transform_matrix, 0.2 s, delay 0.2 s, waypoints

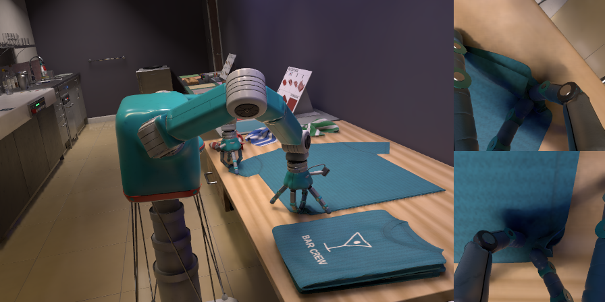R 398 -319 812, -1 1 -100, -71 -71 0, 11, tips 0 -15 121, 91 0 113, 0 10 119, -92 0 112. L 291 170 811, 0 1 -100, -100 1 0, 0, tips 0 9 119, 85 0 118, 0 -3 115, -84 0 118. Base. Camera 22 -1403 1357, 15 95 -29, 98 -19 -11
right matrix: 0.709 -0.706 -0.007 0.398 -0.706 -0.709 0.005 -0.319 -0.009 0.001 -1.000 0.812; gripper: 0.011; thumb: 0.000 -0.015 0.121; index: 0.091 0.000 0.113; middle: 0.000 0.010 0.119; ring: -0.092 0.000 0.112
left matrix: -0.007 -1.000 -0.005 0.291 -1.000 0.007 0.012 0.170 -0.012 0.005 -1.000 0.811; gripper: 0.000; thumb: 0.000 0.009 0.119; index: 0.085 0.000 0.118; middle: 0.000 -0.003 0.115; ring: -0.084 0.000 0.118
base: 0.000 0.000 0.000

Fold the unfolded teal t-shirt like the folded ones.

right matrix: 0.709 -0.705 -0.007 0.398 -0.705 -0.709 0.005 -0.319 -0.009 0.001 -1.000 0.812; gripper: 0.022; thumb: 0.000 -0.018 0.122; index: 0.096 0.000 0.109; middle: 0.000 0.018 0.123; ring: -0.096 0.000 0.109
left matrix: -0.001 -1.000 -0.006 0.293 -1.000 0.001 0.013 0.170 -0.013 0.006 -1.000 0.811; thumb: 0.000 0.007 0.122; index: 0.087 0.000 0.117; middle: 0.000 -0.007 0.121; ring: -0.088 0.000 0.116
base: 0.001 0.000 0.000
